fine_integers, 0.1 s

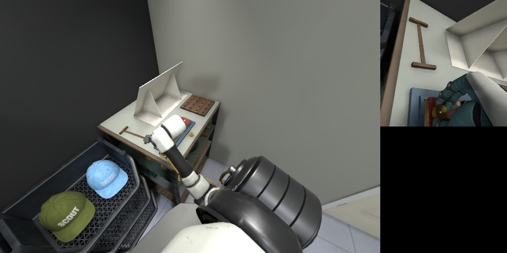R 438 -279 66, 0 0 -100, 97 -23 0, 16, tips 15 31 124, 24 63 126, 6 62 125, -10 41 58, -21 41 52. Base. Head -46 45. Camera 63 -71 603, 48 -50 -72, -72 -70 1
43840,-27876,6582,24578,19510,-16,1573,1490,3141,12364,2401,6276,12557,598,6153,12486,-965,4066,5764,-2150,4068,5205,0,0,0,-7996,7793

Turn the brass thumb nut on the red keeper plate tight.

43866,-27936,6605,22990,21310,8,194,1541,3387,12265,2348,6126,12507,599,6050,12437,-973,4082,5752,-2101,4032,5244,-3,-8,0,-7987,7794
